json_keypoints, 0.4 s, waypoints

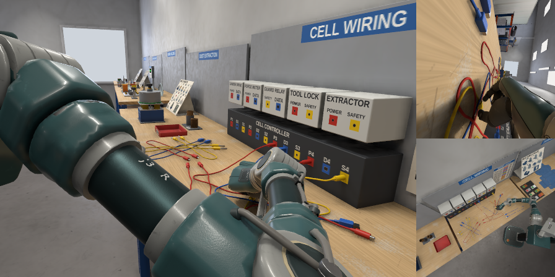R 508 -306 20, 78 -6 -62, 8 100 1, 10, tips 14 29 125, 15 65 126, 6 44 74, -10 41 66, -21 39 60. Base. Camera -126 -492 339, 87 43 -25, 45 -89 1
{"arm": {"points": [414.6, -299.3, 94.6, 506.9, -321.3, 19.6, 509.3, -291.0, 19.9], "thumb": [14.4, 28.9, 124.7], "index": [15.4, 65.0, 125.9], "middle": [6.3, 43.6, 73.8], "ring": [-9.6, 40.7, 66.4], "little": [-20.9, 38.7, 59.9]}, "base": [0.0, 0.0, 0.000]}

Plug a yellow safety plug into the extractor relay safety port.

{"arm": {"points": [414.3, -299.3, 80.3, 506.9, -321.2, 5.6, 509.3, -291.1, 5.9], "thumb": [14.6, 28.9, 124.7], "index": [15.3, 64.8, 125.8], "middle": [6.2, 42.8, 72.9], "ring": [-9.6, 40.6, 65.9], "little": [-20.6, 38.8, 60.0]}, "base": [-0.1, 0.1, 0.000]}
